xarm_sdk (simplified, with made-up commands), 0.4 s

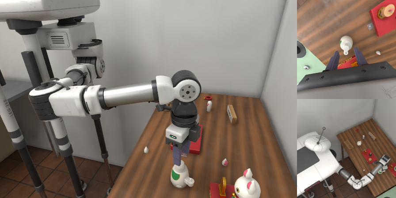R 666 -313 115, 0 -1 -100, 39 92 -1, 46. Base. Camera 677 -744 531, -21 86 -47, 98 21 -4
arm.set_servo_cartesian([666.1, -313.4, 114.6, -179.7, 0.2, 157.1])
arm.set_gripper_position(355)
base.move(0.0, 0.0, 0.0)

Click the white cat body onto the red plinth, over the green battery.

arm.set_servo_cartesian([664.3, -311.9, 107.8, -179.6, 0.3, 157.0])
base.move(0.1, 0.0, 0.0)
